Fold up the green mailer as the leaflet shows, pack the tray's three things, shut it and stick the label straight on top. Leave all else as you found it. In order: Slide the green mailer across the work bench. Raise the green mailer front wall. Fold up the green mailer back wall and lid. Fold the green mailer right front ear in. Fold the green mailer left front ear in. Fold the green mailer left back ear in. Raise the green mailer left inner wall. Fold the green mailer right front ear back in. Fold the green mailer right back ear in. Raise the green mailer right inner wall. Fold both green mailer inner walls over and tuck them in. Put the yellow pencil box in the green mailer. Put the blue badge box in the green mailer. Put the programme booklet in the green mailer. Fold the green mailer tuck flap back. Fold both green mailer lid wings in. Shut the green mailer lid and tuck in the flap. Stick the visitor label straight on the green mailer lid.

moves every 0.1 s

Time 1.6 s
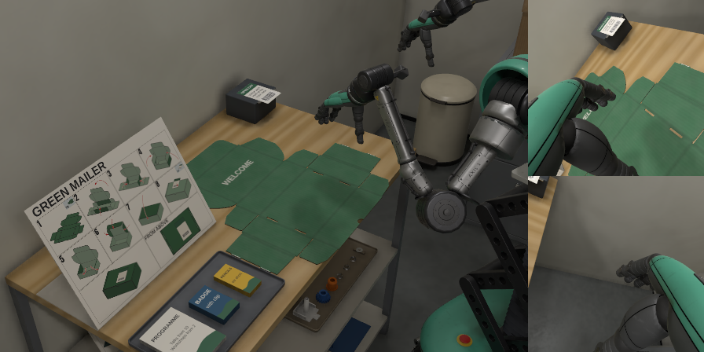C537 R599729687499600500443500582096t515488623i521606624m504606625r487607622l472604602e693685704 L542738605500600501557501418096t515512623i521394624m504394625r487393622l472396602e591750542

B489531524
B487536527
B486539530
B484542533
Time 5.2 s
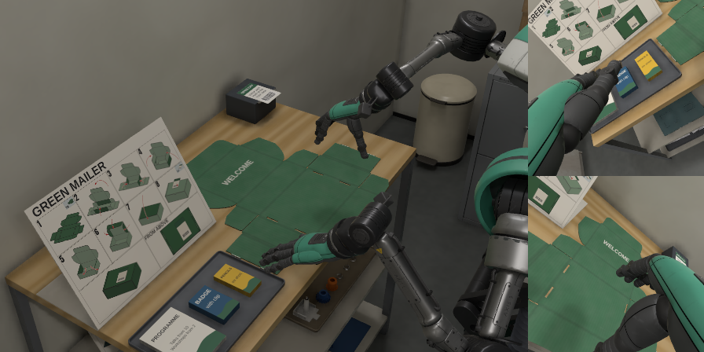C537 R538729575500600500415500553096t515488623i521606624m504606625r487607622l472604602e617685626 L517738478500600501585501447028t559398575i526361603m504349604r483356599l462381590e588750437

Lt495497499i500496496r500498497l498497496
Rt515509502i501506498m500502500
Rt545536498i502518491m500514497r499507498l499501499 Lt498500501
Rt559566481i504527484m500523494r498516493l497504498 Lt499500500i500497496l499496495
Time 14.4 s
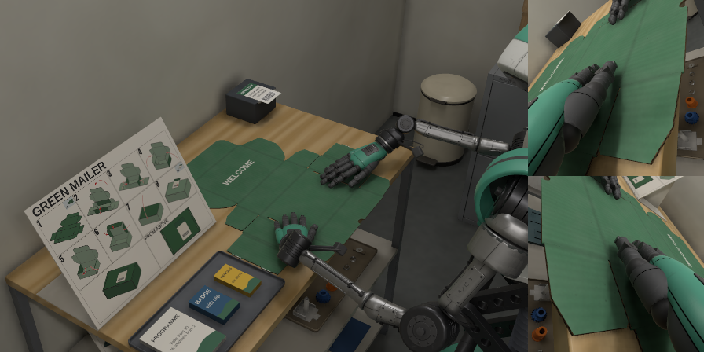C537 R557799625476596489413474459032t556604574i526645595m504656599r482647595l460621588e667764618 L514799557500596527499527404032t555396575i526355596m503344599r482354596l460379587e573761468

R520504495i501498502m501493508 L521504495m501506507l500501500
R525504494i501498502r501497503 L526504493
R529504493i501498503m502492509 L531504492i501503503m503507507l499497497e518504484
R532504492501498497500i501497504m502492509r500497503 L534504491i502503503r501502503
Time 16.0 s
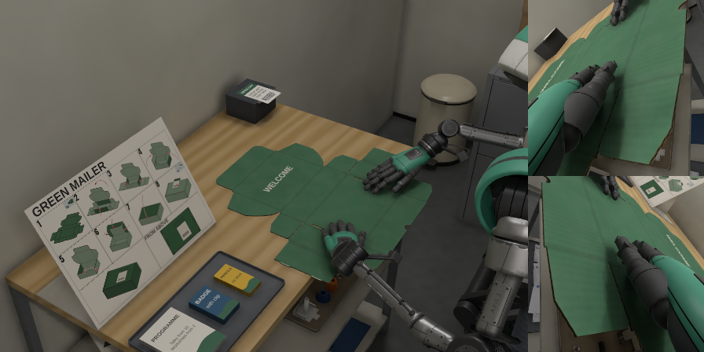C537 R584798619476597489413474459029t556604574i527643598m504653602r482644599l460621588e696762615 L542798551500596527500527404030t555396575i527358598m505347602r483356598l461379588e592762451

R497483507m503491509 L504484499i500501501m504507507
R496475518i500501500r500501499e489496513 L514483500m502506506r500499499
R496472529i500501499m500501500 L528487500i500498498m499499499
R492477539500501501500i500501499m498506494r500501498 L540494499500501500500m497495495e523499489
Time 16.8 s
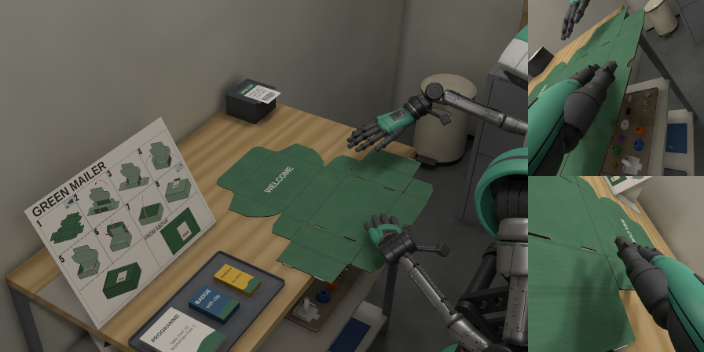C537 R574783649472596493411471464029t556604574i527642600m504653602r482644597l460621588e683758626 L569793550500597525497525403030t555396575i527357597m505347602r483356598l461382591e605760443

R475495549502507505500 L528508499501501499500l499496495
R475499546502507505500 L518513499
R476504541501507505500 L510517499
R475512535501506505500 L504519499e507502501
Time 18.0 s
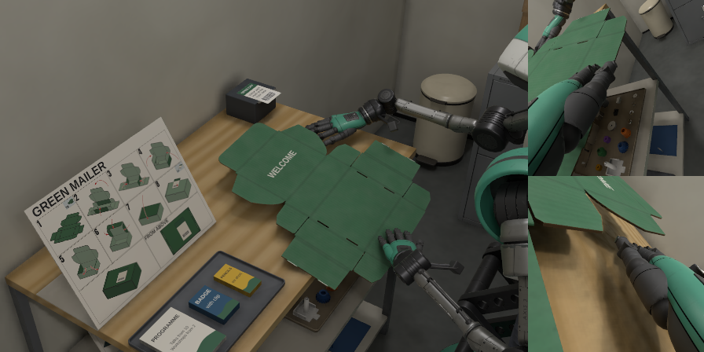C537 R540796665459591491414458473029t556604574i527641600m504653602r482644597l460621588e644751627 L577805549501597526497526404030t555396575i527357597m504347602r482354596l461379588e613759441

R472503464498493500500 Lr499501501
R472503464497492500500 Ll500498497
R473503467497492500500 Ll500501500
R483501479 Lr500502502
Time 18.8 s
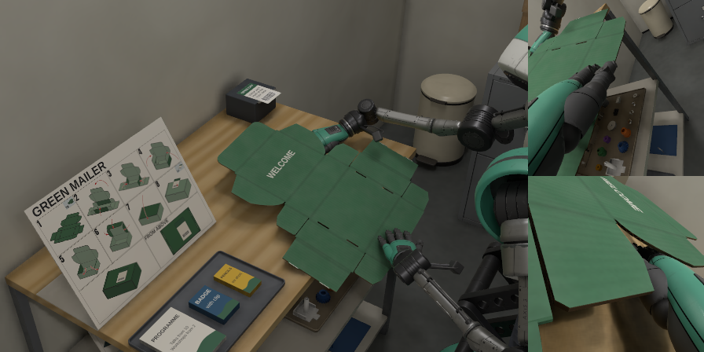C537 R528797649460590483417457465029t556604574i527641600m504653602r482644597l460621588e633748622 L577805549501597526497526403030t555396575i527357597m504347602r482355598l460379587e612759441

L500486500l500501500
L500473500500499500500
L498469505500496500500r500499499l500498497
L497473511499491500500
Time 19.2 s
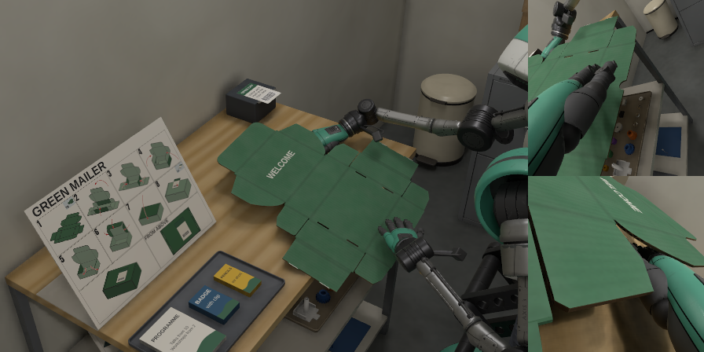C537 R528797649460590483417457465029t556604574i527641600m504653602r482644597l460621588e633748622 L576795551500597526501526403030t555396575i527357597m504347602r482356598l461381590e612759441

L494479520499485500500
L492484527500479500500e527524539
L489487532500476500500e532525550
L488490535499475500500e522520551
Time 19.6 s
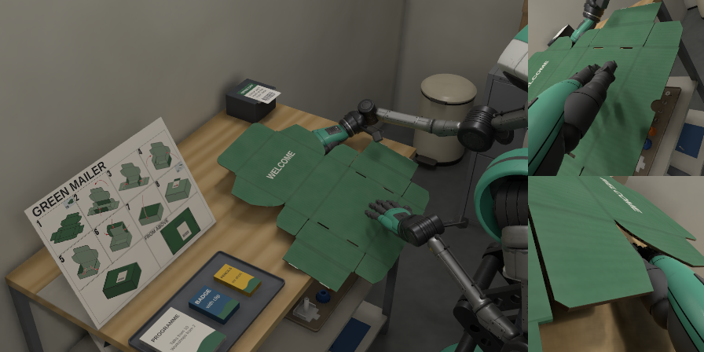C537 R528797649460590483417457465029t556604574i527641600m504653602r482644597l460621588e633748622 L572789562493597523530524408030t555396575i527357597m504347602r482355597l461379588e621768456

L483495538499477501500e500516545
L480502539500480501500e483513537
Ri500502497 L483512530501487501500e480509523
Ri500503496 L490519518501493501500e483503507
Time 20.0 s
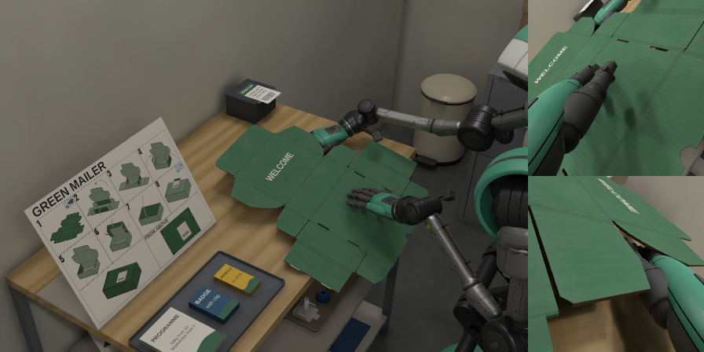C537 R528797649460590483417457465028t556604574i526641600m504653602r482644597l460621588e633748622 L565792576488597520552524418030t555396575i527357597m504347602r482355597l461379588e618773472

R500499499 L496525507500497501500e486500494
R500496497500498500500 L499526501e492498492
R501491490501495500500i501503495 L500523499
R501484484500492500500i501503494 L501519499
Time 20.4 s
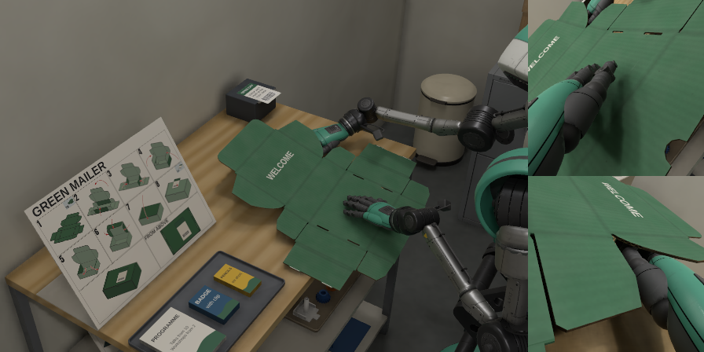C537 R529795647461590482419457461029t555604574i527641600m504653602r482644597l460621588e633748622 L564800577485596522553527419033t555396575i527356596m504343597r482353594l461379588e614773470

R505479483498488499500i501503494 L501514499r500503503
R507476484496485497500t501500500i500503494
R508477484498484497500i500501498 Lr501504505l499498497
R508478486501483498500t504499499i500500499 Li500503503r502505507l499498497
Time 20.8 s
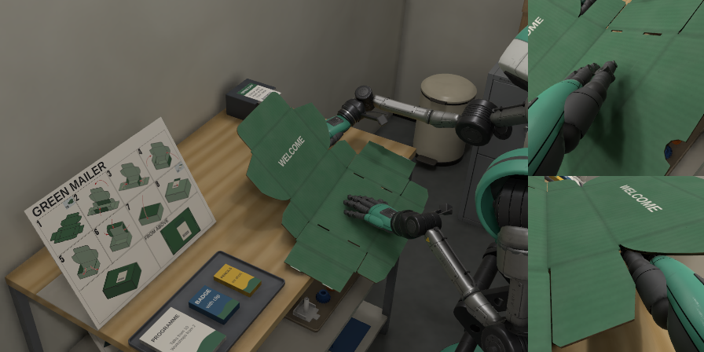C537 R532786640469590470427457446028t552605575i527642599m504653602r482644597l460621588e631745624 L564800577483595525553530420034t555396575i527355595m503341595r481351592l461378587e616773469

R512479485503483501500i500501498 L500511499m502506508r502506508l499498497
R516482484503485502500i500501499 Li500503504m502507509r502507509l499498496
R521491483503489501500t506499499i500501499 Lm502508510l499498496
R524500485502493500500i500501499 Li500503504m501510511r501508509l499498496
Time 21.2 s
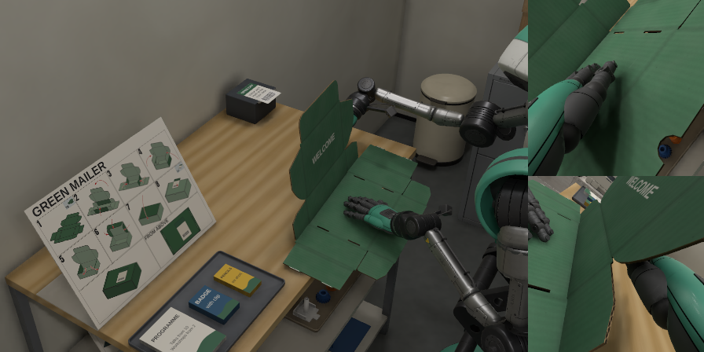C537 R540780633473591469440459431028t554605575i526641600m504653602r482644597l460621588e634746625 L564801577483596524553530420032t555396575i527355595m505343598r483353595l460378587e616773468

R525510487502495498500t505499499i500502497 Lm501510511r501508509l500501500
R523516489504496497500i500501498 Lm501510511
R520521491505497499500i500502497l500499500 Li499503503l500501501
R516523493506499501500t505498500i500501499 Li499503503m500509510l500497496
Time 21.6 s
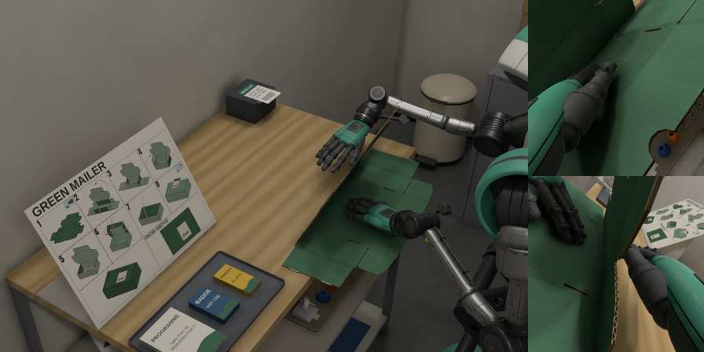C537 R549787629476593473442464427027t555605572i526640601m504653602r482644597l461620589e644754624 L564801577484596524552529420030t555396575i527357597m505346601r483356598l461381590e615773469

R513520494504500503500t505497501i500501499 Li499503503l499496495
R511515495502500503500t504497502i500501499l499504495e519510498 Lr500505505
R506508497t504497502i500502497e512505500 Lm500509509
R502505499501500501500t504497502e505502500 Ll500498497
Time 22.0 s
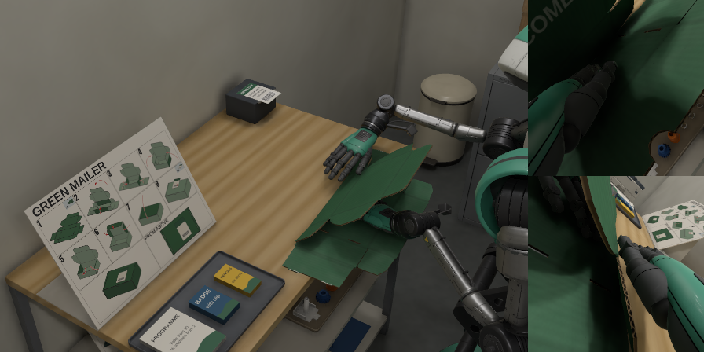C537 R553791627473593475443464426027t554605572i526641600m504653602r482644597l460620589e651758623 L564801578484596524552529420030t555396575i527357597m505346601r483356598l460379588e615773469

Rt504497503i500501499 Lm500509509
R500503500i500500499 Lr500504504
Rt504496504 Li499502502m500509509
Rt506495504i501502497
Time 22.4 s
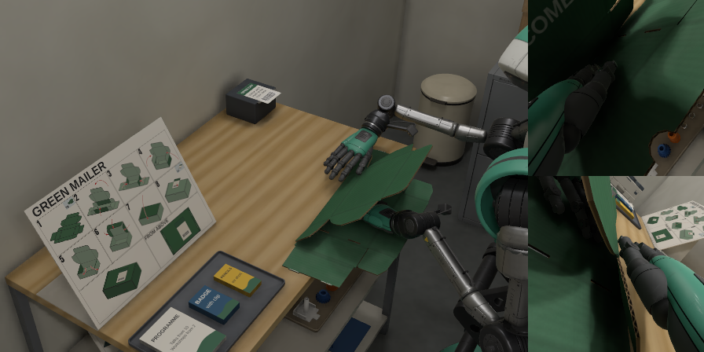C537 R553791627473593475443464426027t552605573i526641600m504653602r482644597l460621588e651758623 L564801578484596524552529420030t555396575i527357597m504346601r482356598l461379588e615773469

Lr500503504
Rt508495504 Li499502503m500510510
Rt509495504 Lr500503503
Li499502503r500503503
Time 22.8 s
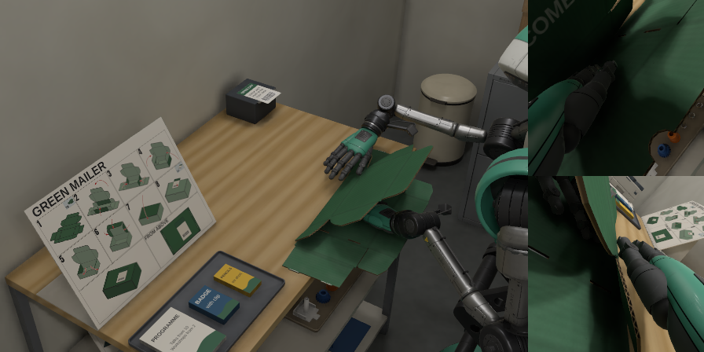C537 R553791627473593475443464426029t554605574i527643597m504653602r482644597l460621588e651758623 L564801577484596524552529420030t555396575i527357597m504346601r482356598l461379588e615773469

hold
Rt508494504 Li499501501
Li499502502
Rt509494503 Lm500510511
R499504501t509494503
R497503502501499500500l500502497 Lm500511511r500503503
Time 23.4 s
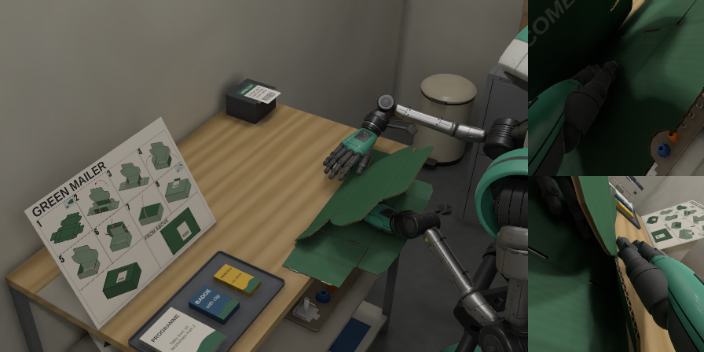C537 R553791627473593475443464427029t554604574i527643597m504653602r482644597l460621588e651758623 L564801577484596524552529420030t555396575i527357597m504346601r482355598l461379588e615773469

R492499505499499498500t507495503
R487495508498499496500t509495502
R481494510496500497500t506497502
R478496510495500499500t502498501 Lr501502502
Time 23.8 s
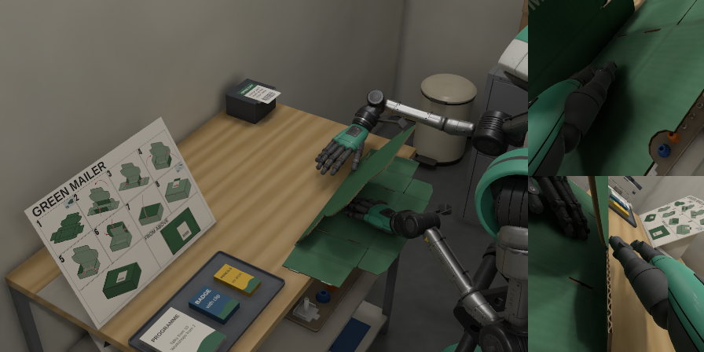C537 R547789630478593469441462428034t562600577i527643597m504653602r482644597l461621588e643753624 L564801578484596524552529420030t555396575i526357597m504346602r482356598l461379588e615773469

R480499509495501500500t500499500 Li500501501
R483501508496502500500t501499500
R487503507497503501500t501500499
R489504506498504501500t499501500 Lr500502502
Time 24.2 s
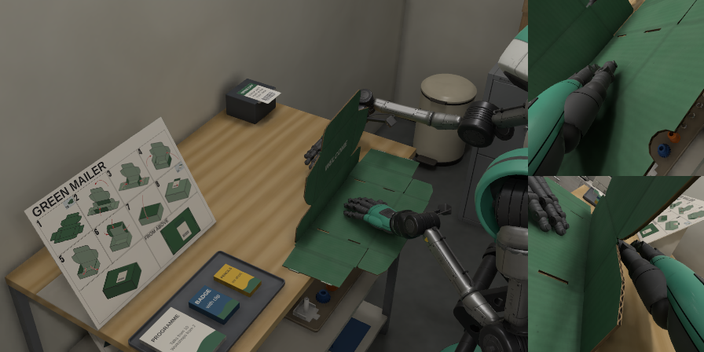C537 R541789633477590464439458433034t562599576i527643597m504653602r482644597l461621588e633746624 L564801577484596524552529420030t555396575i527357597m504346601r483356598l461379588e615773469

R492504505498504500500t499501499 Lm500511511
R494504504499504500500t499501499 Ll500501501
R495504503499504500500t499502499 Lr500502503l499498497
R496505503500503500500t495503499 L500507498m500512511
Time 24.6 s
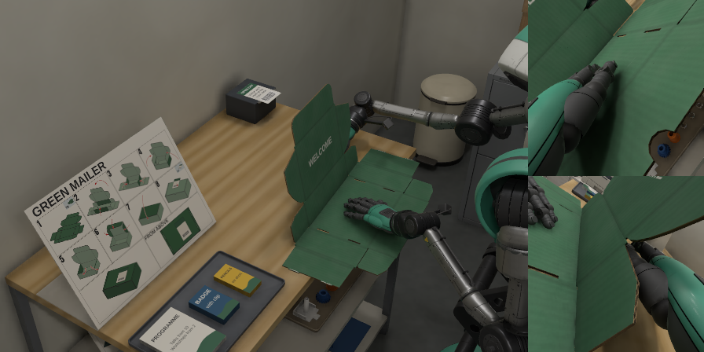C537 R538791634475590464436457437032t560601576i527643597m504653602r482644597l461621588e631744624 L564801577484596524552529420030t555396575i527357597m504346601r482355598l461380589e615773469

R496504503500503500500t496503499 L500501497494500495500
R496504504500503500500t499501499 L499494497493502494500r500502502
R497504505500504500500t500501499 L497486496492504493500m500512511r500501501
R498502507501504500500t499500500 L494481495492507494500i500500499m500511511r500500499l500498497
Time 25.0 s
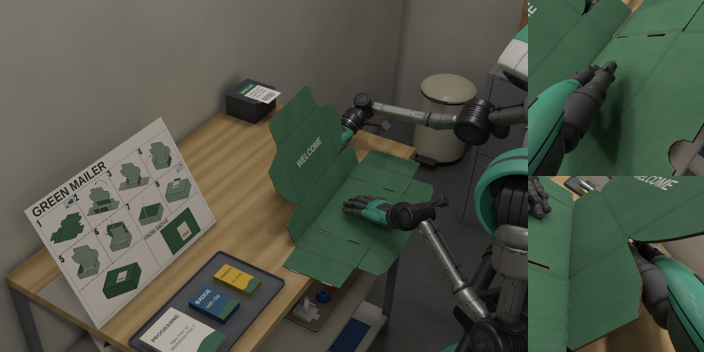C537 R537793636473590465433457440030t558603574i527643597m504653602r482644597l461621588e630744624 L563796576491598518551520416026t555396575i527358598m505353608r483357600l460379588e611773471

R502501513501506500500t498501500 L490482494492514496500i500499499m499509508r500498498
R506500519500507501500 L486486494493520499500m499506505r500498498
R513499526501509501500t497501500 L483490493494524501500m500494495
R519498532502511500500 L482492493494527502500m500491492
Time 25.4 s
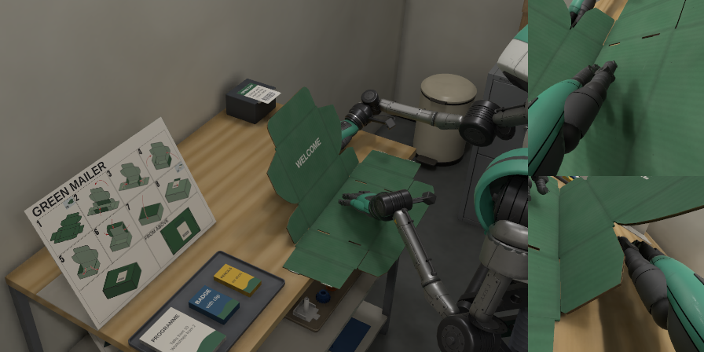C537 R540792645469590470426457448029t555604574i527643597m504653602r482644597l461621588e634746626 L557790574495599511523512403025t555396575i527357597m504356611r482355598l461380588e594771471

R526498536503512500500t501500500 L480492494493527503500m500490491
R529497538503512500500 L480492495493527503500m500493493
R530497540503512500500t501500500 L482491496491525503500
R529497539503512500500t501500500 L484489499489523505500
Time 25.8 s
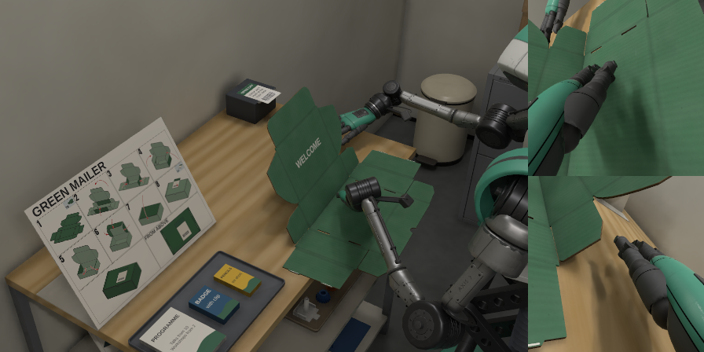C537 R550791660465591478419459458030t556604574i527643597m504653602r482644597l461621588e647751629 L550787572493600503489502401030t555396575i527357597m504347603r482355598l461380588e577764473

R524498531503510500500t499500500 L487487503486521507500
R518498522502507500500t501500500 L490486506483519508500
R509499512501504500500t499500500 L491485507481517509500
R503500504t501500500 L492486507482516509500
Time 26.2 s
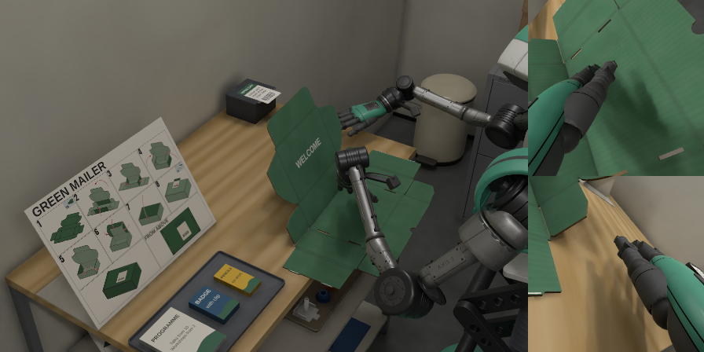C537 R558790671463592485415460467030t556604574i527643597m504653602r482644597l461621588e654752631 L545781573480597483461477411030t555396575i527357597m504347602r482355598l461380588e563756486

Rt499500500 L495491505488510506500
L498496502
Rl500499500
hold
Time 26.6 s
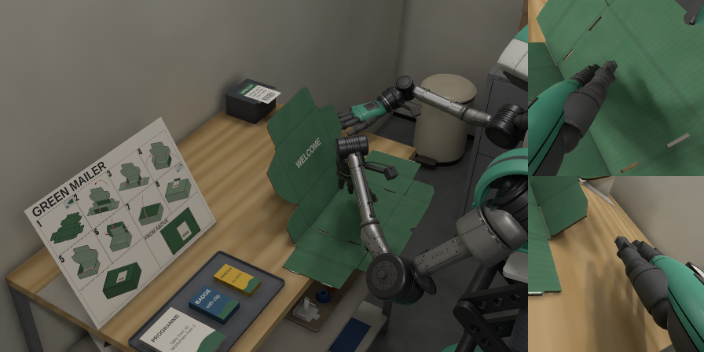C537 R558791671463592485415460467030t555604574i527643597m504653602r482644597l461620589e654752631 L544779574474593476455466418030t555396575i527357597m504347602r482355598l461379588e560753492

hold
Rl499504495
R513499494500499500500 L503504499
R537498485500498500500e544514494 L507511497500501500500
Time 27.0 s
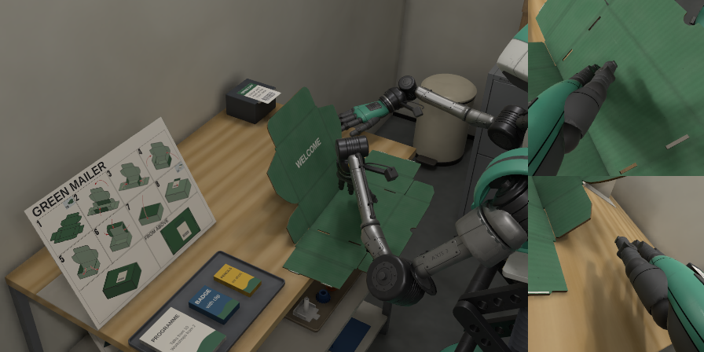C537 R560790670463592485415460466030t555604574i527643597m504653602r482644597l461620589e657753631 L544779574474593476455466417030t555396575i527357597m504347602r482355598l461379588e560753492

R556497478500497500500 L508516496
R561496475500497500500 L505516496
R560498474499497499500 L501516497
R559501473498496499500 L498518498m503501501
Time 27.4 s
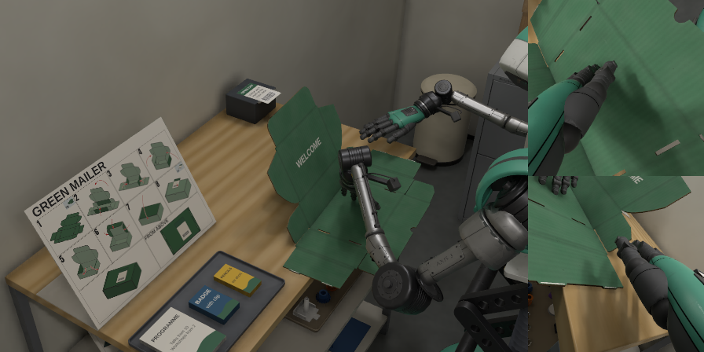C537 R587789658464592484416460463030t555604574i527643597m504653602r482644597l461621588e683758625 L546784573474594479455469416032t555396575i527356597m501343598r482355598l461379588e562755488

R557505473498495499500 L494518500
R556510472497493499500 L491517503m504504505
R554514470495492499500 L490515505m503504505
R552516469494492499500 L490512505m502506508
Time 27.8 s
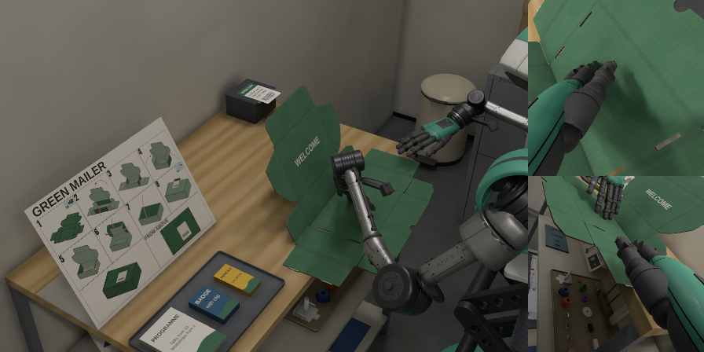C537 R611793646466591478420459456030t555604574i527643597m504653602r482644597l461621588e703758615 L543786574476596483453473416035t555396575i530353592m507340592r483355598l461379588e562755488

R546519469494493498500 L492511503i497504505m501508510
R536524468495494498500 Li496504505m498509512l500501500
R523528467495495498500 L497511499i495505506m497510513
R509530465495497497500 Li495506507m497511514l499498497
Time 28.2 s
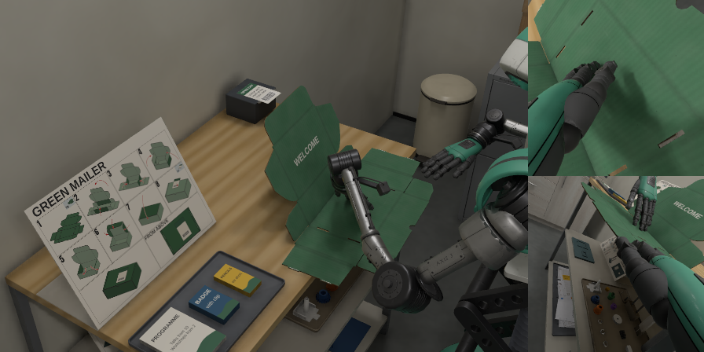C537 R625803631470590469422458453030t555604574i527643597m504653602r482644597l461621588e713758604 L542786575476596483452474416035t555396575i528354593m509340592r483355598l461382591e562755489

R496525462495499497500 Li495506507m496512515l499496495
R486516458496500497500 Li496506507m496513516
R478507453498501498500m503502498 Li499506507m497513516
R473501449499502499500m503506494 Li501504505m500513515
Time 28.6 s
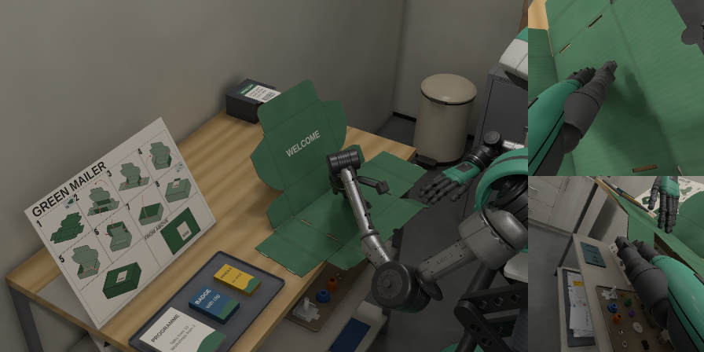C537 R620810614473590466420459456024t555604574i527643597m503641613r482644597l461621588e714760595 L541786575476596484454474415030t555396575i519359599m499344598r483355598l461380589e562755488

R470498448499502500500m504509492 Lm502515516
R470496449499502500500m502512490 Li505501502m504514515
R471494453499503501500m501516486 L504514498i507501501m507514514
R476496458m500511489 Li509500500m508514514
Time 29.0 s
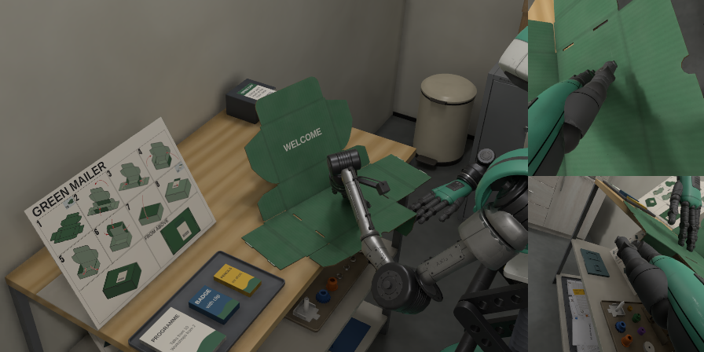C537 R609809593472590466418459460028t555604574i527643597m505650606r482644597l461621588e714761586 L540786575476596484456475414028t555396575i518361601m495347601r482355598l461380588e562755488

R483497463499501501500m500508490l500499500 Li510500500m509513513
R488496470m500509489 Li509499499m510513513
R492493476 Li509499498m512513513
R494491481r500499501l499504495 Li509499498m513513513
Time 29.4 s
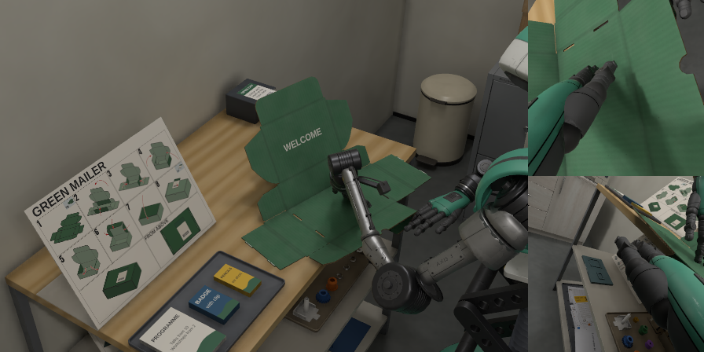C537 R605807581471589466418459461033t555604574i527643597m505659595r481640602l461618591e713762581 L541785576475596485456475414029t555396575i527359599m495347602r482355598l461379588e562755488

R497487486500500500500m500497504 Li508498498m514513513
R498482491500501499500m499495507r503505496 Lm515513513
R498478496501501499500m499495506r503508493 Lm516513513
R497476498501501499500m500498502r504509492e501499498 Li502500500m517513513
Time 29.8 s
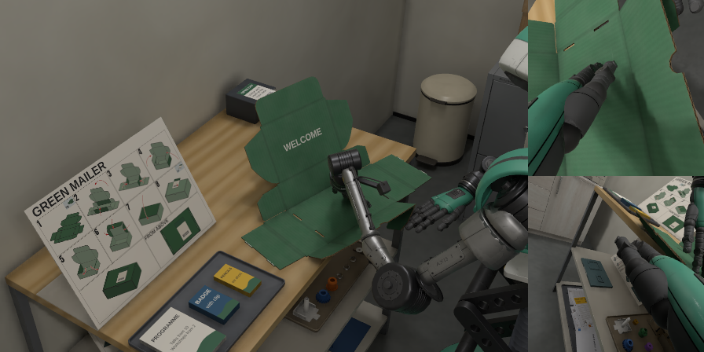C537 R605800577472590467416461463030t555604574i527643597m504654601r481635607l461621588e715760579 L541785576475596485456475414030t555396575i532357597m496347602r482355598l461379588e562755488

R494476501502501499500m500499501r504511489e497502499 Lm518513513
R492477502502501498500r504513487 Lm519514513
R489478504501501498500r503514485 L503513498487502499500i500500499
R486479506501501498500r500514484 L502512499484501496500i499500500m520514512
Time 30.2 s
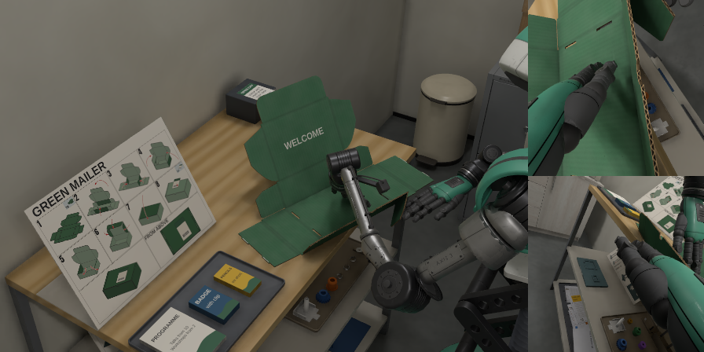C537 R602791578475592469413464465030t555604574i527643597m504654602r487641603l461621588e714762579 L540785576478596482456474414030t555396575i533357597m498347602r482355598l460379588e562755489

R484482508502502498500r498513484 L501510500480500493500i498500500m520514512
R482485509502502498500r498512483 L501508501476499489500i494500500m520514512
R479489510501502497500r498509487 L501507501474499486500m521515513
R478494512501502497500r496501499 L501507501473499485500m521516513
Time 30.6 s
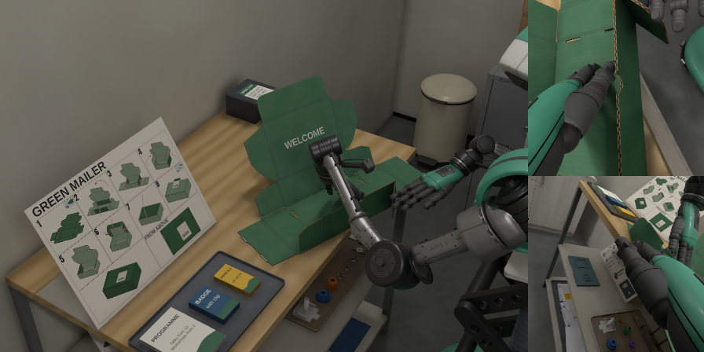C537 R597786580475593472412466467030t555604574i527643597m504654602r486653587l462619590e707766582 L540783576495595468455469416030t555396575i528357597m503346601r482355598l460379588e559750500

R477499511501502496500r497494509l498504494 L503508500476500488500e494478537
R477502510501502495500r497493510l496505493 L505509499481502494500e494482525
R477506510501502494500r497494508l495506492 L504510496486504498500t506501500m509515512e497489515
R478511510501501493500r497493509l493507490 L504512495488505500500m505513511r501501501e500495511
